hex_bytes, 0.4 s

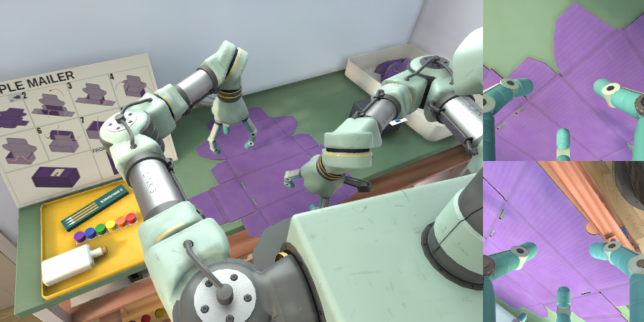R 166 603 474, -9 93 35, -74 17 -65, 68, tips 0 -42 146, 36 21 146, -36 21 146. L -28 591 637, 0 100 0, -27 0 96, 79, tips 0 47 147, 41 -24 147, -41 -24 146. Base. Camera 665, 0 73 69, 100 0 0

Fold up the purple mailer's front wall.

82583A83C7FC7E17DE79280080080080080080080080080079D8B386A7F07F56106FF800800800800800800800800800800800800
